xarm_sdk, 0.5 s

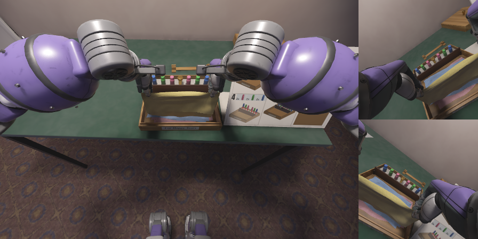R 475 -108 965, 1 0 -100, 100 -1 1, 0, tips 16 32 124, 21 45 124, 8 47 125, -13 47 122. L 472 99 967, 0 0 -100, -100 1 0, 0, tips 14 -37 125, 21 -49 125, 4 -51 126, -13 -47 122. Base. Head 0 58. Camera 157 0 1295, 53 0 -85, 0 -100 0
right.set_servo_cartesian([475.0, -108.4, 965.4, 179.6, 0.1, 89.7])
right.set_gripper_position(0)
right.move_thumb(16.0, 32.0, 124.2)
right.move_index(21.2, 45.2, 123.9)
right.move_middle(7.6, 47.0, 125.1)
right.move_ring(-12.7, 46.9, 121.6)
left.set_servo_cartesian([471.7, 98.9, 967.0, -179.8, -0.2, -90.6])
left.set_gripper_position(0)
left.move_thumb(14.5, -36.9, 125.0)
left.move_index(21.0, -49.4, 125.3)
left.move_middle(4.1, -50.7, 125.6)
left.move_ring(-12.8, -47.3, 122.0)
base.move(0.0, 0.0, 0.0)
head.move(-0.1, 58.0)

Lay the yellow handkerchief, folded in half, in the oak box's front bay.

right.set_servo_cartesian([464.1, -108.2, 936.4, 179.7, 0.1, 89.7])
right.move_thumb(18.2, 60.2, 112.9)
right.move_index(18.5, 30.4, 116.8)
right.move_middle(5.2, 38.9, 120.8)
right.move_ring(-12.6, 47.3, 121.9)
left.set_servo_cartesian([453.9, 99.0, 935.3, -179.9, -0.2, -90.1])
left.set_gripper_position(5)
left.move_thumb(18.1, -68.7, 110.5)
left.move_index(19.1, -32.0, 117.4)
left.move_middle(4.8, -41.5, 120.8)
left.move_ring(-12.7, -47.2, 121.8)
base.move(0.0, 0.1, 0.0)
